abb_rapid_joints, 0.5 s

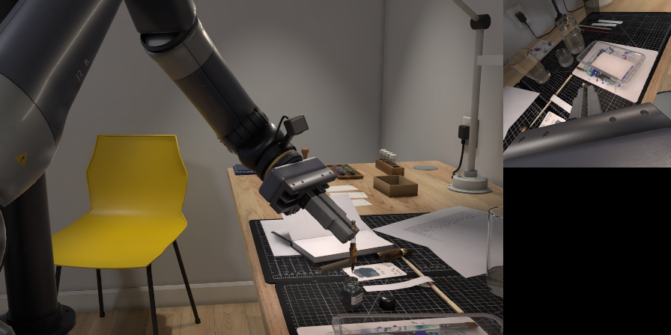R joints -101 51 78 -55 76 128, 145 498 108, 82 0 -58, -1 -100 0, 6. Torso joints 411. Camera 497 -123 341, -63 75 -20, 77 64 -2
MoveAbsJ [-101.0,50.5,77.9,-55.5,76.5,128.0], vmax, fine, tool0;
g_MoveTo 5.7;
Set_torso [410.8];

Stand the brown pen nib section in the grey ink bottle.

MoveAbsJ [-101.0,51.7,78.3,-55.8,75.5,129.3], vmax, fine, tool0;
g_MoveTo 5.3;
